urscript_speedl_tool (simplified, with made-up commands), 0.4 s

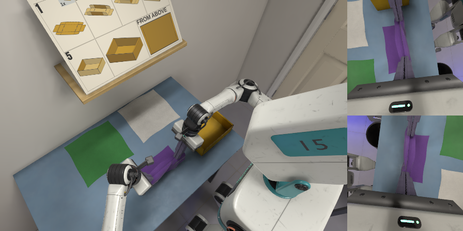R 37 869 353, -25 94 -23, -65 1 76, 2. L -81 868 250, 26 94 23, 65 0 -76, 2. Base. Camera 969, 2 84 54, 100 -2 0

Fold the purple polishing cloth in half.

right: speedl(in_tool([-0.002, 0.009, 0.018, 0.00, 0.00, 0.00]), a=5)
right: rq_move(253)
left: speedl(in_tool([-0.010, -0.007, 0.017, 0.00, 0.00, 0.00]), a=5)
left: rq_move(255)
set_base([0.000, 0.000, 0.000])
